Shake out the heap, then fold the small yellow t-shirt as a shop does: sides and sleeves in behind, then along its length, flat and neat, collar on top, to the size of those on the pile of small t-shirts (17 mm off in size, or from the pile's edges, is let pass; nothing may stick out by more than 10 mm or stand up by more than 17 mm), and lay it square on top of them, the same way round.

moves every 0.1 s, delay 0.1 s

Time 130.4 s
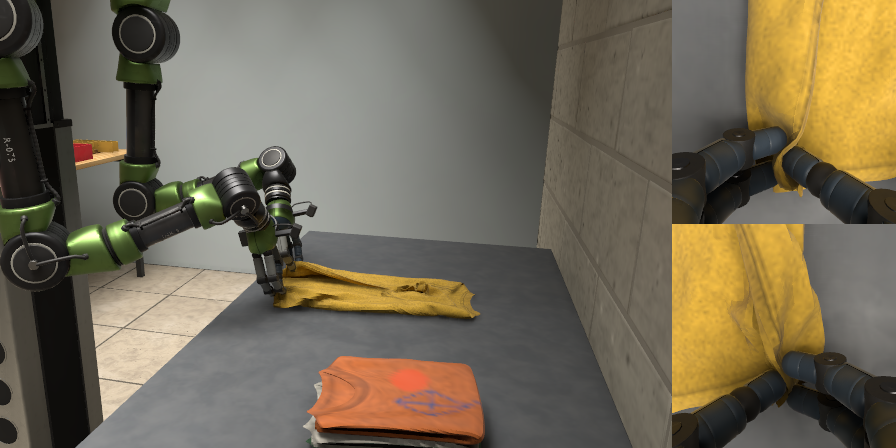C515 R469607523525597503488507401000t500492643i512507645m488508645e374575477 L474607558523597490485493401000t500507643i512493645m488492645e380574584

R498499500503499499500 L499500498501500500500
R498500499506499499500 L498500496502500500500
R497500499508498499500 L498500495503500500500
R497500498510498498500 L497499493503499499500
R497499499512497498500 L497500492504499499500
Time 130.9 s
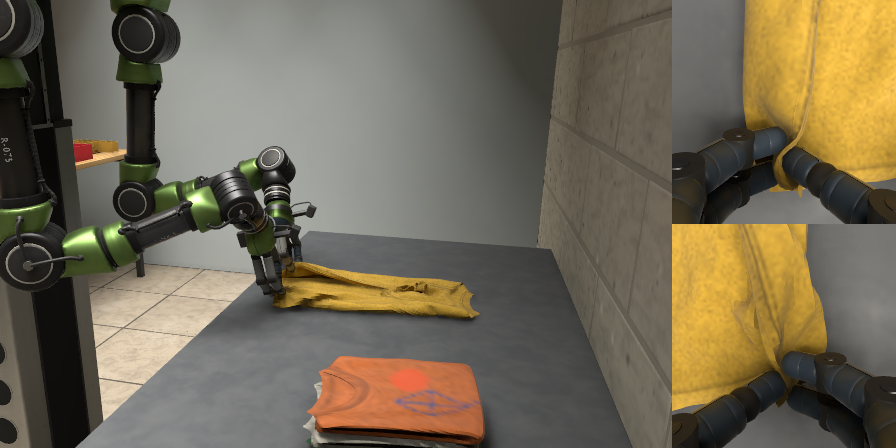C515 R469607523525596511489514402000t500492643i512507645m488508645e372575476 L474607556523597492485496401000t500507643i512493645m488492645e380574584

R497499499512497498500 L497501491504499499500
R497500499512497498500 L497501491505499499500
R497500499512497498500 L498502491505499499500
R497500499511497498500 L498503491505499499500
R497499499510498498500 L498504492504499499500
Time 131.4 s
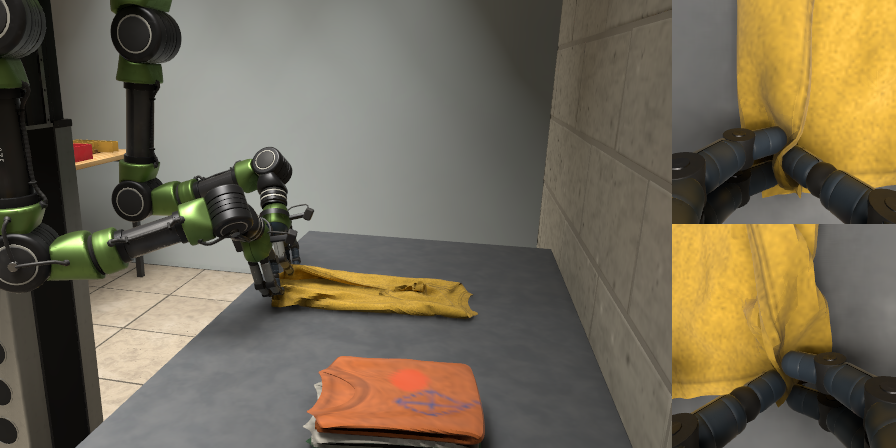C515 R468607523527593526493528404000t500492643i512507645m488508645e369575475 L473607553525597498486502401000t500507643i512493645m488492645e379574585

R497500500509498499500 L497505493504499499500
R497500500507498499500 L498504494503499499500
R498500500506499499500 L498503495502499500500
hold
R499500500502500500500
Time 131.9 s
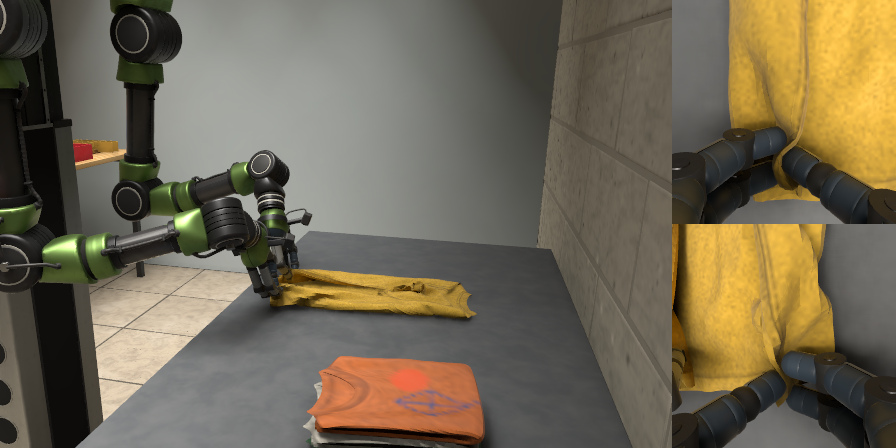C515 R467607523528589536496539408000t500492643i512507645m488508645e367575475 L472609551525597503487506401000t500507643i512493645m488492645e379574586

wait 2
R499499500
hold
L499500500501500500500
L499500501t500498500i500502499m500502500
L500499503t500504501i500497500m500497501
